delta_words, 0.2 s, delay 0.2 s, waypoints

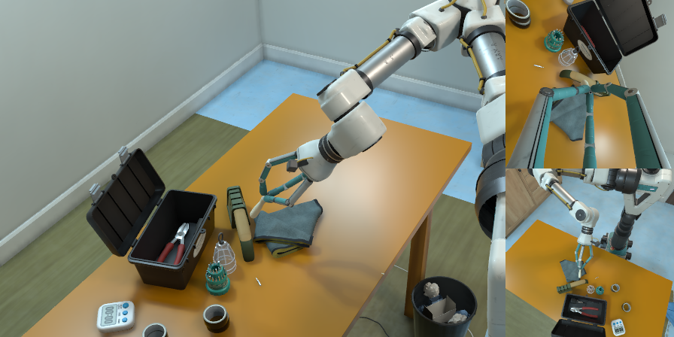R -45 889 1038, -64 72 26, 0 -34 94, 4, tips 0 -6 199, 7 5 199, -8 5 199. Camera 1058, -5 62 79, 100 9 0

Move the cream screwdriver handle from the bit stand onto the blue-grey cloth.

R right 52 down 35 away 62 tipaway 2 ccw 1 tipleft 5 close 4t500503499i497498499m505497498
